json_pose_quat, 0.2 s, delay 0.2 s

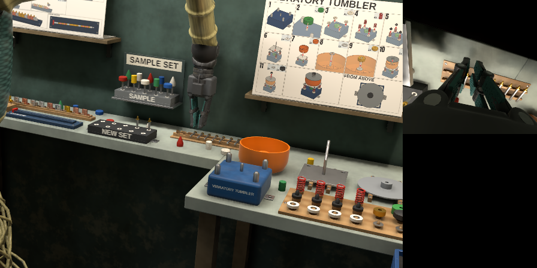R 764 -8 49, -1 0 -100, 68 -74 -1, 13. Camera -30 -1448 520, 47 83 -30, 88 -47 8
{"arm": {"position": [0.764, -0.008, 0.049], "rotation": [0.003, -0.931, -0.364, 0.005], "gripper": 0.013}}

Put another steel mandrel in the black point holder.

{"arm": {"position": [0.764, -0.008, 0.046], "rotation": [0.002, -0.931, -0.364, 0.002]}}
